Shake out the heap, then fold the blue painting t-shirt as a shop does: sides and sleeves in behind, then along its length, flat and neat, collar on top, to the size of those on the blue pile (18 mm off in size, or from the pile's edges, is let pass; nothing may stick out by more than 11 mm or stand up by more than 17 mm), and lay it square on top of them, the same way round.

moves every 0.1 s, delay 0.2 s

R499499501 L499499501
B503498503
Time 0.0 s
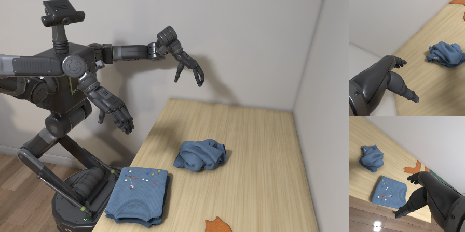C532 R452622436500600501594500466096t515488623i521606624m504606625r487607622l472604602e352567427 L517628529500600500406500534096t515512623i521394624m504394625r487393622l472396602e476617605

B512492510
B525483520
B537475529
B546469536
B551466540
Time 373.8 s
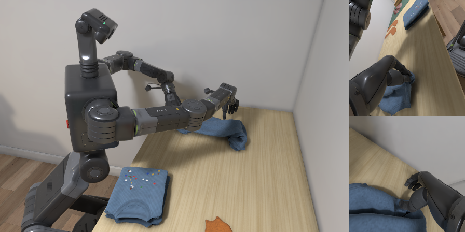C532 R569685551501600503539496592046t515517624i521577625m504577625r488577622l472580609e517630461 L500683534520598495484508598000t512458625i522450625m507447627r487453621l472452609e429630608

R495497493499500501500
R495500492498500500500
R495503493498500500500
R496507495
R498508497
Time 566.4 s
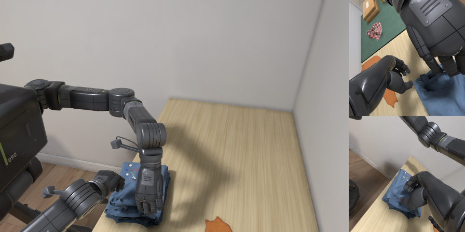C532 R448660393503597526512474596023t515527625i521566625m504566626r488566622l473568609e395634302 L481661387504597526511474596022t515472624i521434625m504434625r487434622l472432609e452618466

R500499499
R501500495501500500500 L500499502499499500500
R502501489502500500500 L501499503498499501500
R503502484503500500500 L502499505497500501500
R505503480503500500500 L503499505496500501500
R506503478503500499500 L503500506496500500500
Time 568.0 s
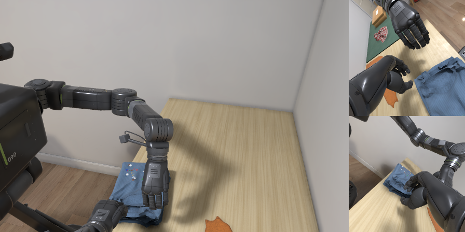C532 R454664371504593537511463592023t515527625i521566625m504566626r488566622l473568609e384638298 L484662390501599514511486598022t515472624i521434625m504434625r487434622l472432609e452622474

hold
R499499506498500500500t500497500i500503500m500503500r500503500l500503500 L499499503t500504500i500496500m500496500r500496500l500496500
R498499512496500500500t500496500i500504500m500504500r500504500l500504500 L499500504501500500500t500505500r500495500
R497500519494500500500 L499501506502500500500
R496500524493500501500 L498502507503500499500
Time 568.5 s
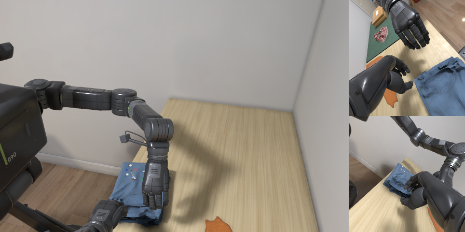C532 R454664372504593536511464593026t515526625i521567625m504567626r488568622l472570609e384638298 L484662391501599514511486598026t515474624i521432625m504432625r487432622l472430609e452622474

R495500528492500501500 L498502508503500499500l500499500
R495500531491500501500 L498502509503500499500
R495500532490500501500e523490511 L498503509503500500500
R495500532490500501500 L498503509504500500500
R495500532490500501500 L498503509504500499500
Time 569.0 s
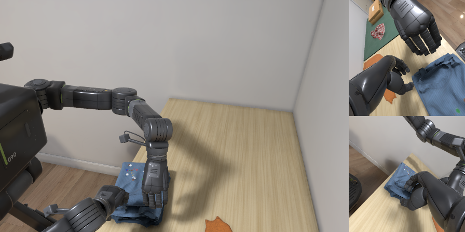C532 R452665384502597523511477597031t515524625i521570625m504569626r488570622l472572609e391636301 L484663394502598519511481598031t515476624i521430625m504430625r487429622l472428609e453622475

R494501531490500501500 L498502509504500499500
R495501529491500500500 L498502509503500499500
R495500527492500500500 L498502508503500500500
R496500521494500500500 L498502506
R497500515495500501500 L499501504501500500500
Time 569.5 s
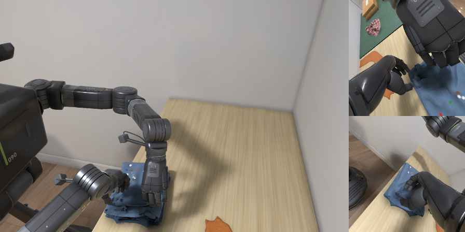C532 R450666400501600504511496599031t515524625i521570625m504569626r488570622l472572609e406631311 L483665399503597526511474596031t515476624i521430625m504430625r487429622l472427609e453622477

R498499508
R499499504499500500500 L499499501
R499499500
R499499500
L499499501
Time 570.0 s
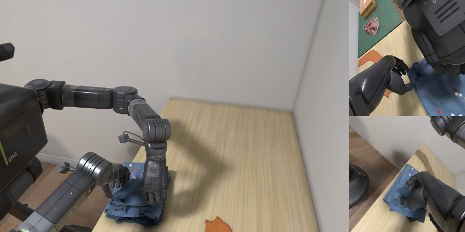C532 R449667404500600499511501599031t515524625i521570625m504569626r488570622l472572609e410630314 L483666400503596527511473596031t515476624i521430625m504430625r487429622l472427609e453622478

R499500501 L499500501
R499503501 L499503501
R499506500 L499506501501500500500
R498509500 L499509502
R498512499 L499510502
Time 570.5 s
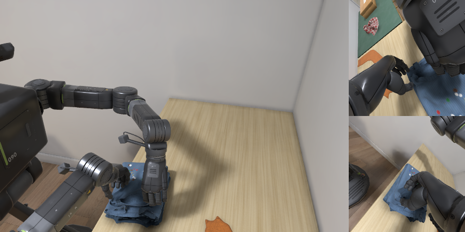C532 R449668404500600500511500599031t515524625i521570625m504569626r488570622l472572609e409630314 L483667400503596527511473596031t515476624i521430625m504430625r487429622l472427609e453623478

R498513499 L499512502
R499513499e497504498 L499513501e500504501
R499512500 L499512501
R499511500 L499509502
R498508500 L499507501
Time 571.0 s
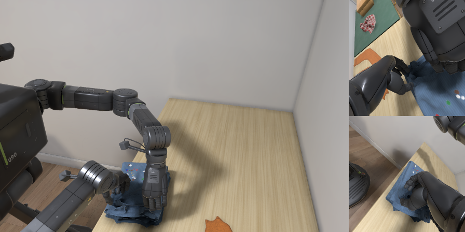C532 R449674403500600500511500599031t515524625i521570625m504569626r488570622l472572609e408633313 L483673400503596528511472595031t515476624i521430625m504430625r487429622l472427609e452625478

R499505500 L499504501
hold
R499500501 L499500501
hold
hold
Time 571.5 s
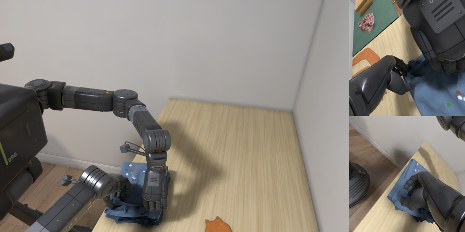C532 R449677403500600500511500599031t515524625i521570625m504569626r488570622l472572609e407634313 L483676401503596528511472595031t515476624i521430625m504430625r487429622l472427609e452627479

hold
Rt500505500i500498500m500497500r500497500l500497500 L499499501t500498500i500501500m500503500r500504500l500503500
R499499500t500507500i500495500m500494500r500495500l500495500 L499499502t500496500i500504500m500505500r500506500l500505500
R499499499r500495500l500495500 L499499503m500505500r500506500l500505500
Rt500505500i500495500m500494500r500495500l500495500 L499499503t500497500i500504500m500505500r500506500l500505500
R499499499t500504500i500495500m500494500r500495500l500495500 L499499503t500497500i500504500m500505500r500506500l500505500
R499499499t500505500i500495500m500494500r500495500l500495500 Li500504500m500505500r500506500l500505500
R499498499t500505500i500495500m500494500r500495500l500495500 L499499503t500497500i500504500m500505500r500506500l501505500
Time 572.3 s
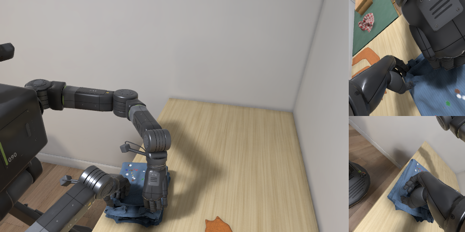C532 R449677402500600500511500599018t515531625i521565625m504563626r488565622l472566609e407634313 L483676401503596528511472595022t515473624i521434625m504436625r487436622l472433609e452627479

R499498499t500505500i500495500m500494500r500494500l500495500 Lt500497500i500504500m500505500r500506500l501505500
R499499499t500505500i500495500m500494500r500494500l500495500 L500499503t500496500i500504500m500505499r500506500l500505500
R499499499t500506500i500494500m500494500r500494500l500495500 L500499503t500496500i500504500m500506499r500506499l500504500
R499499499t500506499i500494499m500493499r500494500l500495500 Lt500496500i500504500m500505500r500506499l500505500
Rt500508499i500493499r500494500l501495500 L499499503t500496500i500504500m500504500r500505500l500505500
